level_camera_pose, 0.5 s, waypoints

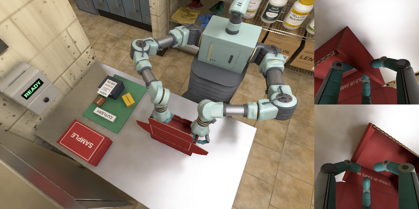R -32 901 366, 0 98 -19, 89 -9 -45, 34, tips 0 -23 131, 22 13 133, -23 13 133. L 136 931 285, -17 94 -30, 88 0 -48, 10, tips 0 20 133, 7 -6 134, -8 -6 133. Base. Camera 985, -6 88 48, 100 7 0
R492725341500598481589491455034t500500500i500500500m500500500 L534733321483594470588500452010t500500500i500500500m500500500 B500500500

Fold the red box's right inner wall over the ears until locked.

R492731341504598482589488456042t500487511 L534733321483594470588500452036t500507500i516492499m486493500
